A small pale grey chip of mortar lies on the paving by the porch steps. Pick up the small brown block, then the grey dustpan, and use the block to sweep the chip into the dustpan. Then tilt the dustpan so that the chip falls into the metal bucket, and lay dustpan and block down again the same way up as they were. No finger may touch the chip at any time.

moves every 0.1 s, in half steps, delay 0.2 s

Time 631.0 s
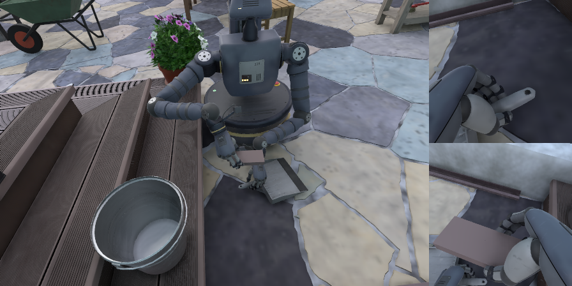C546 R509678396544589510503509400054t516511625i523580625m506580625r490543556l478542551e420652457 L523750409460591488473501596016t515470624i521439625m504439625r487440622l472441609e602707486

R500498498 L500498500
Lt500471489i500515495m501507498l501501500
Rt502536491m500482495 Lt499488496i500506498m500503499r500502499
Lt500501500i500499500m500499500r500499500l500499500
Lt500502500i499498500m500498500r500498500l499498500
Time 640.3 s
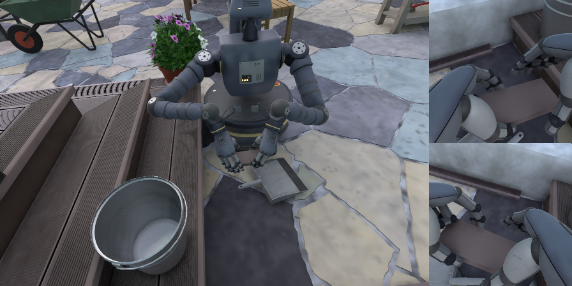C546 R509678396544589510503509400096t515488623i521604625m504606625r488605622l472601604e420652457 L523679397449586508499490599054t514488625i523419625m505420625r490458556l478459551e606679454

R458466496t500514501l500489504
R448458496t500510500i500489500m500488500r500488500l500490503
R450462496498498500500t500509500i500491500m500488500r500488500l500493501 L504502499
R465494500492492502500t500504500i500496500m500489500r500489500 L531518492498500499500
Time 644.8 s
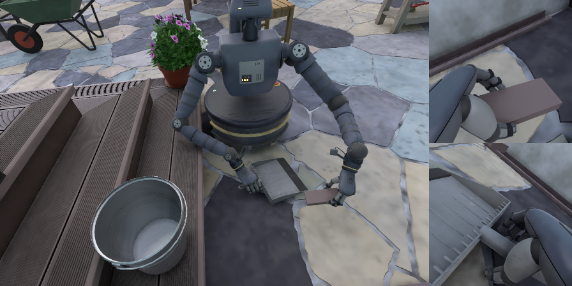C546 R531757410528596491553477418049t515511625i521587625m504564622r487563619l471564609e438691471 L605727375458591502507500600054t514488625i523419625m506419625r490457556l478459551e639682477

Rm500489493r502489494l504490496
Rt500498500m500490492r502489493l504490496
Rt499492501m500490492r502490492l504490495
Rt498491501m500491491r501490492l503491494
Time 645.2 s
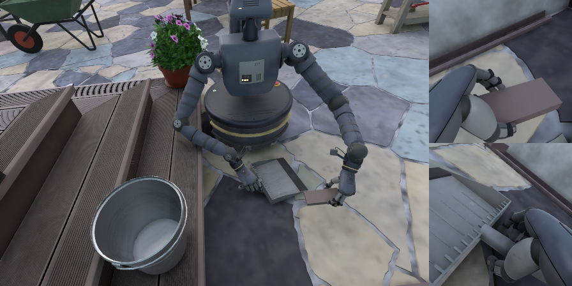C546 R531757410528596491553477418026t517526623i521587625m505549613r488548611l476551605e438692472 L605727375458591502507500600054t514488625i523419625m506419625r490457556l478459551e640682477

Rt500505501m500497502r501492492l501497497
Rt501514501m500500503r501492491l504492493
Rt503526494m500497498r501492491l504492493
Rt502516495m501492491r501497494l504492493
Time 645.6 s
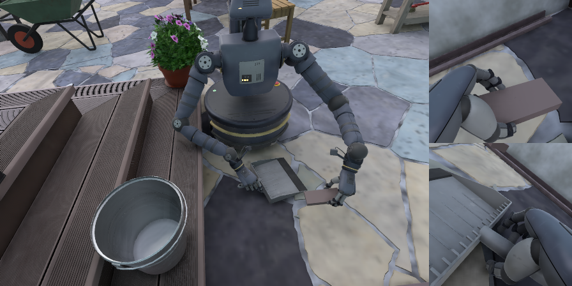C546 R530757410528596491553477418027t516522624i521587625m505540609r490537602l479541600e438692472 L605727375458591502507500600054t514488625i523419625m506419625r490457556l478459551e640682477

Rt499492500m500491490r501494490l504493492
Rt499493504m500492490r501494490l504493492
Rt501513499m500493490r500495490l503496494
Rt504527490m500494490r500495490l502501497
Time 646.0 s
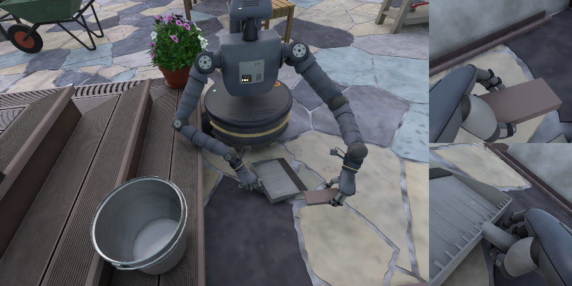C546 R531757410528596491553477418012t518533622i521587625m505533601r492529591l481531591e438692472 L605727375458591502507500600054t514488625i523419625m506419625r490457556l478459551e640682477

Rt505531485m500496492r500498492l503499495
Rt505529481m500497492r500499493l503498494
Rt504525478m501497492r500500495l503498494
Rt503522475m500499494r500501496l503499495
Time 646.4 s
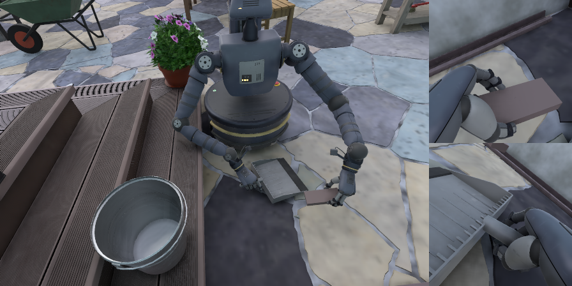C546 R530757410528596491553477418000t523561611i521587625m505527589r492524579l482527583e438692472 L605727375458591502507500600054t514488625i523419625m506419625r490457556l478459551e640682477

Rt503519474m500501496r500501496l503500495
Rt502515474m500502497r499502496
Rt502512478m500502497r499502497l502501496
R502496500t503512474i500497500m500502497r499502497
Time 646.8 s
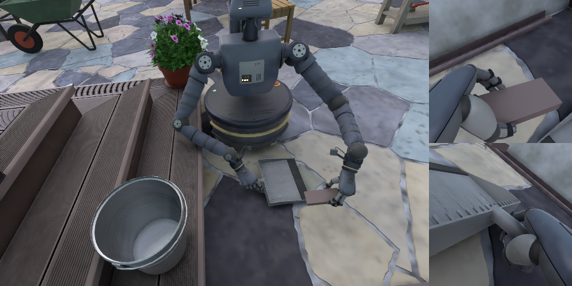C546 R530757410527596491553477418000t526579592i521588625m505527583r492525574l483527578e438692472 L605727375458591502507500600054t514488625i523419625m506419625r490457556l478459551e640682477

Rt505513479i500493501m500502497r499502497l502501497
R502496500
hold
Rt500498503i500493501m500501496r499502497l500500496
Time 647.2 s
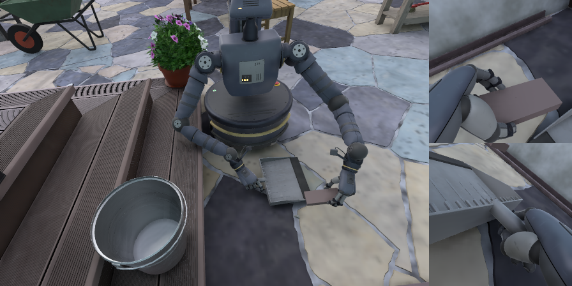C546 R531757410527596491553477418000t531584586i521593625m505529579r492528570l483527575e438692471 L605727375458591502507500600054t514488625i523419625m506419625r490457556l478459551e640682477

Rt498495504i501495501
Rt498492506i501497500m500501496r500502497l500500496
Rt498492505m500502496r500502497l501501496
Rt498495502r500502497
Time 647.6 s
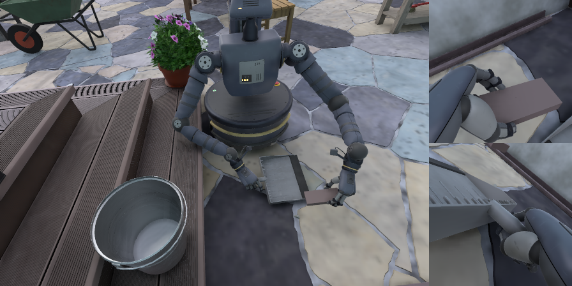C546 R531757410527596491553477418000t532581588i520587626m506530576r491530566l481527571e438692471 L605727375458591502507500600054t514488625i523419625m506419625r490457556l478459551e640682477

Rt499501497m500502497r499502497l501501497
Rt500504494m500502497r499502497l500501497
Rt500504495m500502497r499502496l500501497
Rm500503497r499502496l500501497
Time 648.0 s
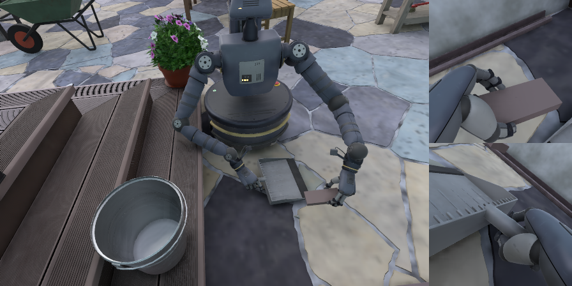C546 R531757410527596491553477418000t530575591i521587625m506533571r491532565l481528567e438692472 L605727375458591502507500600054t514488625i523419625m506419625r490457556l478459551e640682477

Rt500502497m500503497r500502495l500502497
Rr500501495
hold
hold
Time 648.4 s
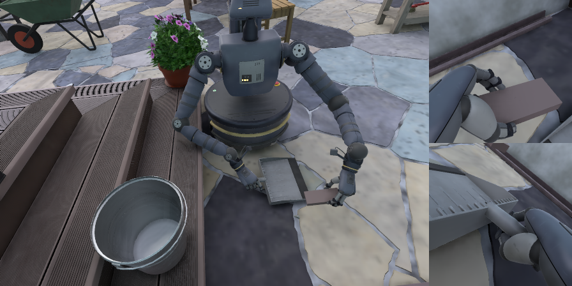C546 R531757410527596491553477418000t530577589i521587625m506536569r491533564l480530564e438692472 L605727375458591502507500600054t514488625i523419625m506419625r490457556l478459551e640682477

Re495488487
Re493474471
Re493464463
Re496462460
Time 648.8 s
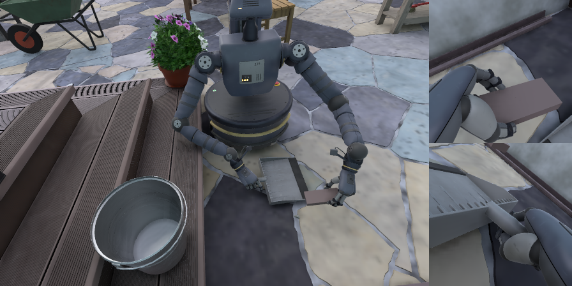C546 R531757410527596491553477418000t530577589i521587625m506536569r491533563l480530563e437689469 L605727375458591502507500600054t514488625i523419625m506419625r490457556l478459551e640682477

R500498500e499462461
Re501462461
Re503462462
Re507462463
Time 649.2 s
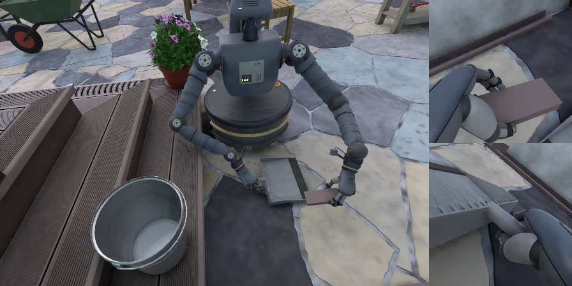C546 R531757410527596491553477418000t530577589i521587625m506536569r491533563l480530563e437683462 L605727375458591502507500600054t514488625i523419625m506419625r490457556l478459551e640682477

Re510462465
hold
hold
hold
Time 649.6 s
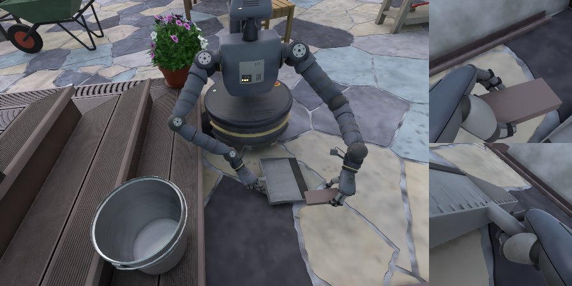C546 R531757410527596490553477418000t530577589i521587625m506536569r491533563l480530563e439675454 L605727375458591502507500600054t514488625i523419625m506419625r490457556l478459551e640682477

R496478499
R488458495
R477450483498504499500e477462491
R468456469494508501500 L500502498
